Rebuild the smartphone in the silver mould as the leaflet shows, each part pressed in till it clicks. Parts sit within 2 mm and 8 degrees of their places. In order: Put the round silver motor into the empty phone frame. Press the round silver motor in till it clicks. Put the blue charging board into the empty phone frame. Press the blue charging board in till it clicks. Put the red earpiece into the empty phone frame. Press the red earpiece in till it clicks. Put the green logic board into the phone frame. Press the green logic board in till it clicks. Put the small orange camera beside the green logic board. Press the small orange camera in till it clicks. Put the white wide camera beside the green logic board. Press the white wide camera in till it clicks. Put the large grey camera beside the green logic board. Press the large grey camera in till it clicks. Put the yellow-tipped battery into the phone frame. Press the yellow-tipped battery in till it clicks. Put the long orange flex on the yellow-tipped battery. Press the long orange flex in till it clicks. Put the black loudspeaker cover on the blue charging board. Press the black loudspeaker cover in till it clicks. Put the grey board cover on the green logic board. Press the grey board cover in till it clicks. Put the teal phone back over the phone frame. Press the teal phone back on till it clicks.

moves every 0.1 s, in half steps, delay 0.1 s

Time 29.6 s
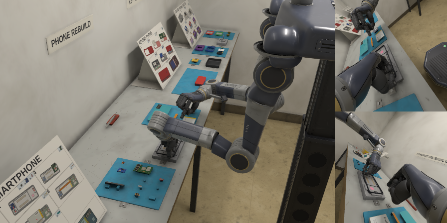C530 R523696575448567447453426452000t521544580i518547624m506543574r490541566l478539560e612671565 L512714529503600498472499404004t517467606i519441608m506457570r490459563l479461557e566671472

Lt499503501i499500500
Lt499504501
hold
Lt500503501
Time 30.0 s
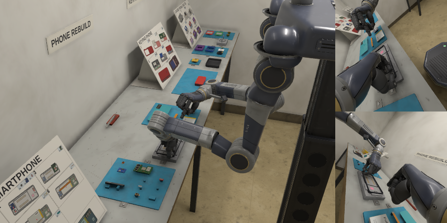C530 R523696575448567447453426452000t521544580i518547624m506543574r490541566l478539560e612671565 L512714529503600498472499404006t517470606i518440609m506457570r490459563l479461557e566671472

hold
hold
L503498499
L503494499
L501484498t501500501
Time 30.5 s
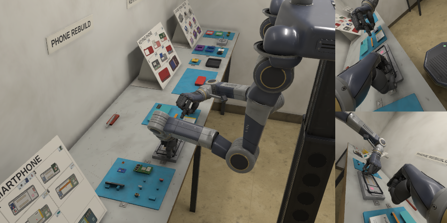C530 R523696575448567447453426452000t521544580i518547624m506543574r490541566l478539560e612671565 L512713529504600498472499404008t517472607i518440609m506457570r490459563l479461557e566671472

L501474498t501497500i500498500m500500502r500500501l500500501
L503474499t500496499i500498499r500500502l500500502
L503480499m500500502
L501488498t500498500m500500502r500500502l500500502
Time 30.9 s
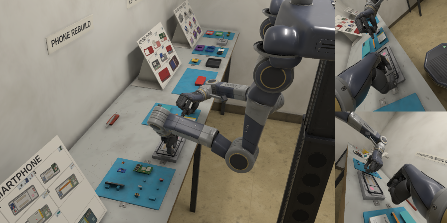C530 R523696575448567447453426452000t521544580i518547624m506543574r490541566l478539560e612671565 L512708529503600498472499404006t517468606i518439608m506457572r490459565l478461558e566671472

Lm500500502
hold
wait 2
L491494495t500508501i499493500
L476488489502500501500
